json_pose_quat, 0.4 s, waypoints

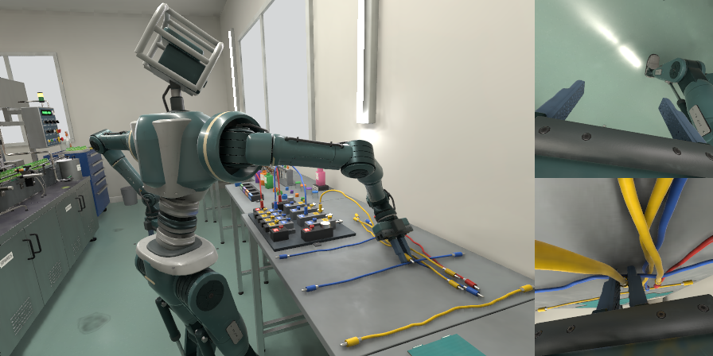R 442 -521 866, -34 -59 -73, 87 -50 0, 12. L 88 404 791, 0 -2 -100, 0 -100 2, 110. Base. Camera -429 -783 1332, 70 67 -22, 68 -73 -6
{"right": {"position": [0.442, -0.521, 0.866], "rotation": [0.184, 0.805, 0.466, -0.317], "gripper": 0.012}, "left": {"position": [0.088, 0.404, 0.791], "rotation": [0.008, 1.000, 0.000, 0.000], "gripper": 0.110}, "base": [0.000, 0.000, 0.000]}

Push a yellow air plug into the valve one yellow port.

{"right": {"position": [0.443, -0.509, 0.895], "rotation": [0.158, 0.823, 0.467, -0.282], "gripper": 0.000}, "left": {"position": [0.089, 0.404, 0.791]}}
